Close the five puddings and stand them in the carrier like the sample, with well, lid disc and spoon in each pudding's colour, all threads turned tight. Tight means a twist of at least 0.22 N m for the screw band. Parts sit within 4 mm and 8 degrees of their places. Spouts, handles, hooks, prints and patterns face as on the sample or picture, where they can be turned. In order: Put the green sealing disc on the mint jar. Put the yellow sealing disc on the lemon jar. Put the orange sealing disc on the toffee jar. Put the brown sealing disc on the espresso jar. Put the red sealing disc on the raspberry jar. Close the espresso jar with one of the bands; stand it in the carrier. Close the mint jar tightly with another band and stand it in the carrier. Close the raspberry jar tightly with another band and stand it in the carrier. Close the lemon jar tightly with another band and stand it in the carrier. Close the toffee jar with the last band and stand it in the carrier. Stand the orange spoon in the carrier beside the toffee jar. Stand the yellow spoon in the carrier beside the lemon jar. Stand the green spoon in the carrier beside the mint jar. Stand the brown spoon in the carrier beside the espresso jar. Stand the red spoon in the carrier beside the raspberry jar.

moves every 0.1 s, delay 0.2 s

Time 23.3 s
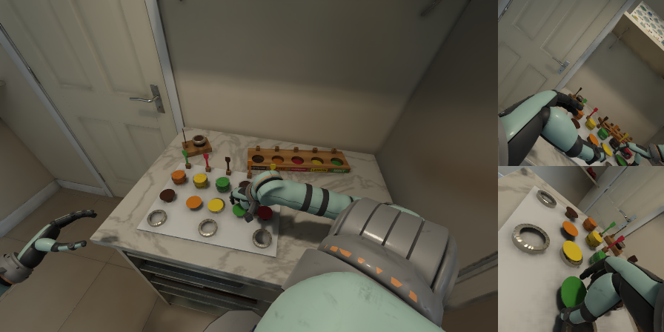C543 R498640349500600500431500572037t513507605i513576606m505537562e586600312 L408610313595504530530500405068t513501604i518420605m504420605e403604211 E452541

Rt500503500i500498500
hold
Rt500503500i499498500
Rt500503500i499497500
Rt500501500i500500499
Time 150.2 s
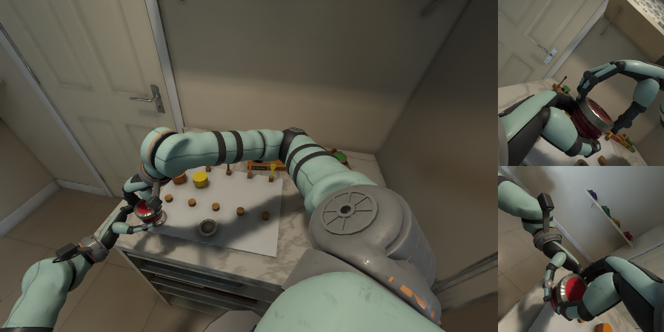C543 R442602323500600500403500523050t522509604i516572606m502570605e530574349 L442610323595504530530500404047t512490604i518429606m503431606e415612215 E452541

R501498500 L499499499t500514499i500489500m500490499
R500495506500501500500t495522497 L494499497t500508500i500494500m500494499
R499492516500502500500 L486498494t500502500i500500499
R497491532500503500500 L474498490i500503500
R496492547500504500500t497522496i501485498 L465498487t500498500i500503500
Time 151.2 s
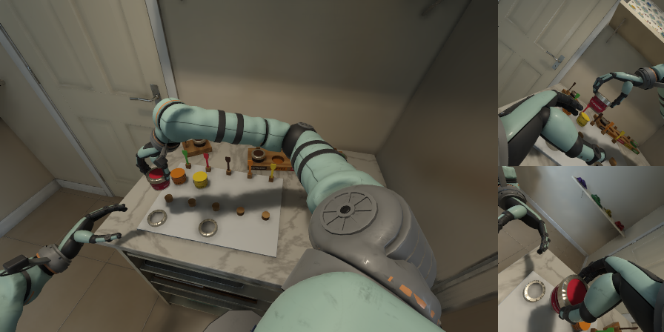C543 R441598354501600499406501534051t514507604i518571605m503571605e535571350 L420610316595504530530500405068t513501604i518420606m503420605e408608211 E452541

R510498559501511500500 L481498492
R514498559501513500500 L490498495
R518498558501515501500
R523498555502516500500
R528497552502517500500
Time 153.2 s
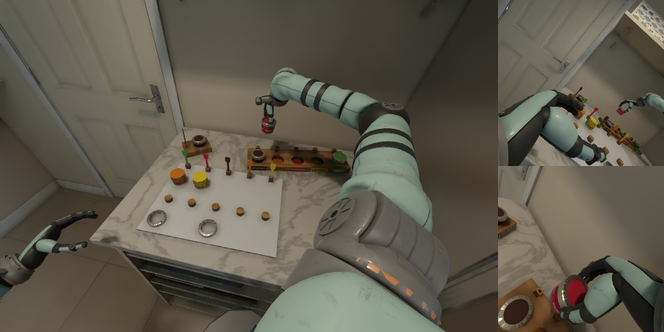C543 R527600423500600500491500600051t514507604i518571605m503571605e575552340 L408610312595504530530500405068t513501604i518420606m503420605e404605211 E452541

R549528484500510499500
R539537486500509499500
R528542489499509500500
R516535493500507500500
R507523496500504500500
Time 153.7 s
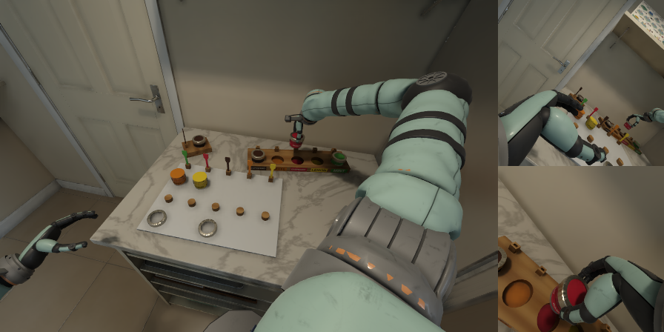C543 R555616415500600500511500599051t514507604i518571605m503571605e584539333 L408610313595504530530500405068t513501604i518420606m503420605e404605211 E452541

R501509498
hold
hold
hold
hold
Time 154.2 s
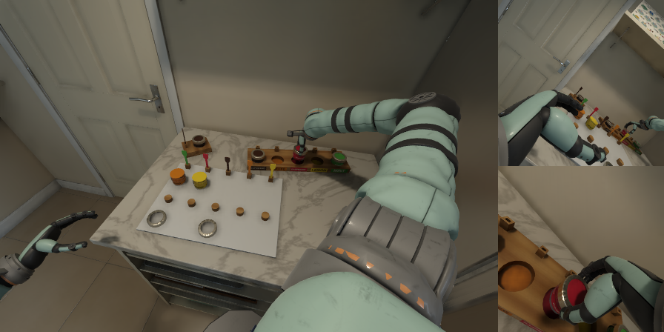C543 R558625414499600499517501599051t514507604i518571605m503571605e585545333 L408610312595504530530500405068t513501604i518420606m503420605e404605211 E452541

R501498498
R500501498500502500500
R500505498500506500500
R499509498500508500500e498513503
R499512498500506500500
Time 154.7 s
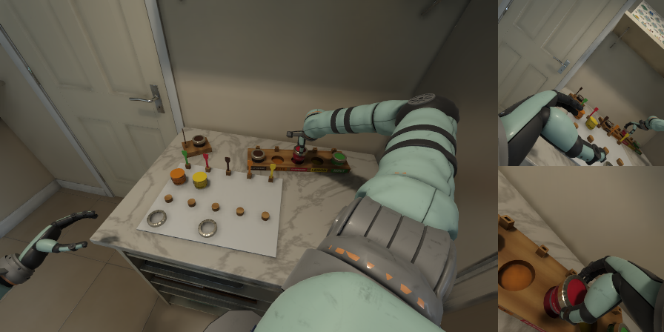C543 R558627413500600499521501598051t514507604i518571605m503571605e585547333 L408610312595504530530500405068t513501604i518420606m503420605e404605211 E452541

R499511498500504500500
R500509498
R501505498
hold
Rt499524497i499487499
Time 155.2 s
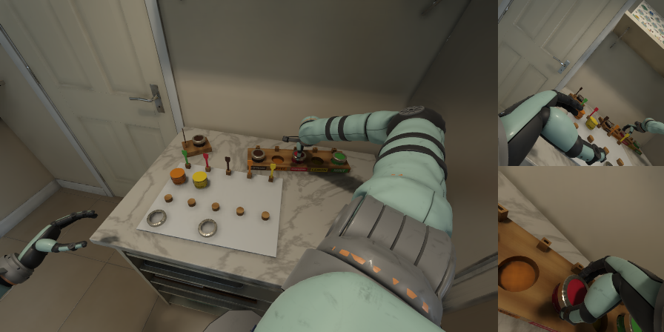C543 R558633413499600499527501596051t514507604i518571605m503571605e585552334 L408610312595504530530500405068t513501604i518420606m503420605e404605211 E452541

hold
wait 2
R501499499t500512499i499493500m500495499
R501498499t501500500i501500500m500499500
Rt500499500i500501500m500501500
R500496499t500499500i500502500m500502500
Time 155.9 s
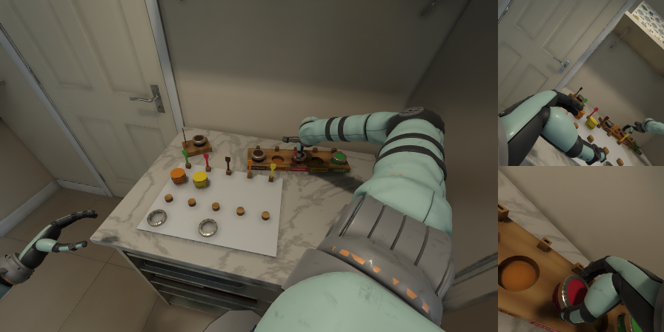C543 R558633413500600499527501596052t513507604i518571605m503572605e585552334 L408610313595504530530500405068t513501604i518420606m503420605e404605211 E452541

R500489498t499499500i500502500m500503500
R498480498500499500500t500498500i500503500m500503500
R489469498500496500500t500492500i500508500m500508500
R477463498500492500500t500492500m500508500
R462467497500490500500m500505500
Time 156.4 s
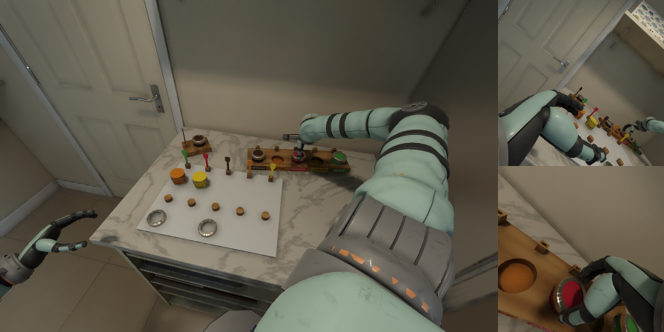C543 R558629413500600499527501596058t513504604i518574605m503575605e584549334 L408610312595504530530500405068t513501604i518420606m503420605e404605211 E452541

R450476495500488500500t500499500
R444485493500486500500
R442491490500484501500
R442495485500482501500
R443497480501480500500
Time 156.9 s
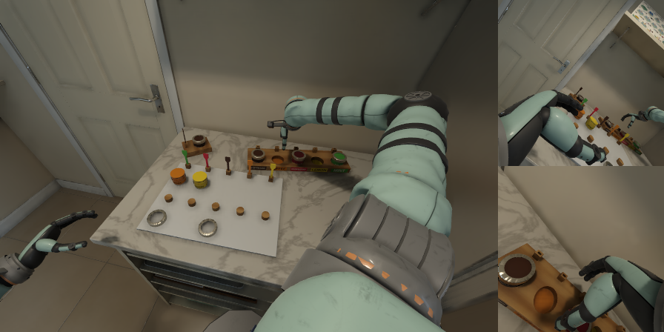C543 R536615412501600499507501600072t513497604i518581605m503581605e582547336 L408610313595504530530500405068t513501604i518420606m503420605e404605211 E452541

R445498475501479500500
R447498471500478501500
R451498466500476501500
R455498461500475501500
R460499456499475501500
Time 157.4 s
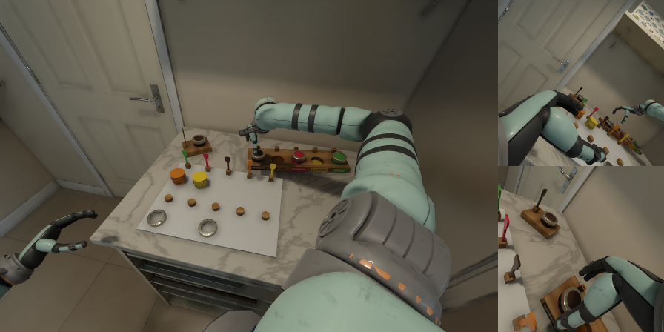C543 R502614400501600500465500594072t513497604i518581605m503581605e574559341 L408610312595504530530500405068t513501604i518420606m503420605e404605211 E452541

R465499451499476500500
R470498448500477500500
R474498445500478501500
R479500442499480501500
R484502441499482500500
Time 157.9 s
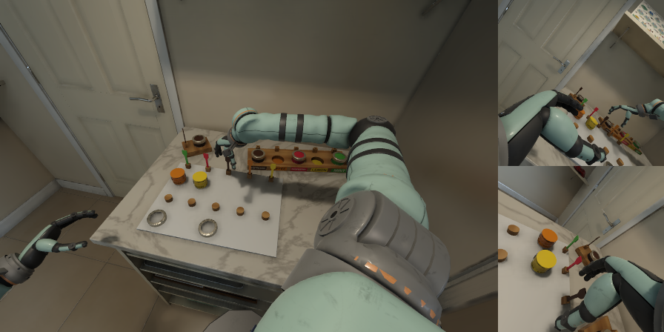C543 R483614377501600501430500571072t513497604i518581605m503581605e571562343 L408610312595504530530500405068t513501604i518420606m503420605e404605211 E452541

R488505441499484500500
R492509441499485500500
R495517446499487500500
R498524454499490500500
R499523470499493500500
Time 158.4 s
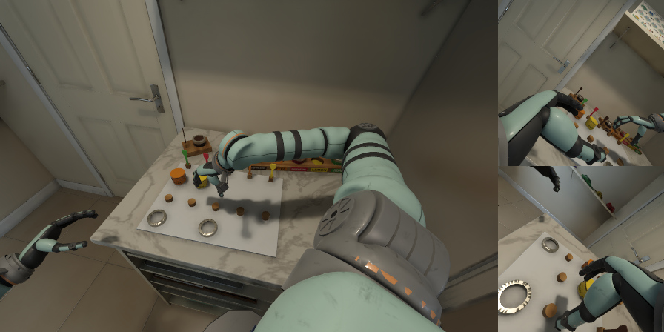C543 R474616346500600501410500544072t513497604i518581605m503581605e569568343 L408610313595504530530500405068t513501604i518420606m503420605e404605211 E452541

R500518486499495500500
R501510495
hold
hold
hold
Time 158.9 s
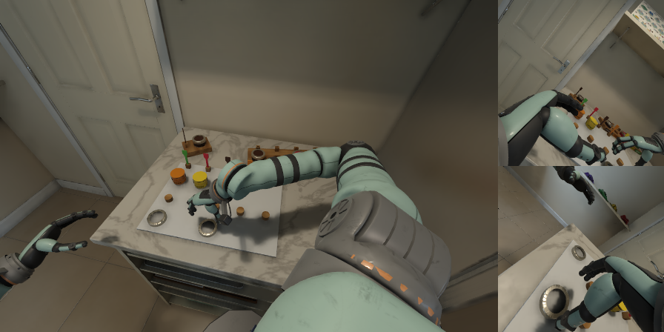C543 R473627333500600500405500533072t513497604i518581605m503581605e567577341 L408610313595504530530500405068t513501604i518420606m503420605e404605211 E452541

R500505499
R500512499
R500520499
R500525499
R501522499
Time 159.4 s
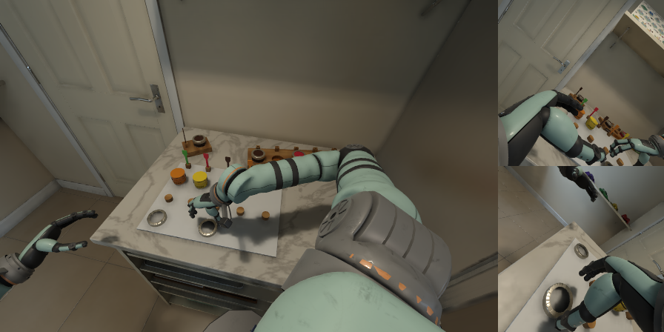C543 R473632333500600500406500533072t513497604i518581605m503581605e567581339 L408610313595504530530500405068t513501604i518420606m503420605e404605211 E452541

R500516499
R500511499
R500506498
R501502499
hold
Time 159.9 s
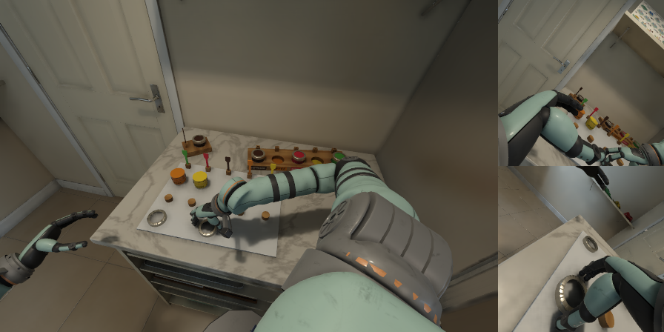C543 R473641333500600500405500533072t513497604i518581605m503581605e567586337 L408610313595504530530500405068t513501604i518420606m503420605e404605211 E452541

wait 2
Rt500505500i500495500m500495500
hold
Rt500505500m500495500
Rt500505500i500496500m500495500
Rt500505500i500495500m500495500
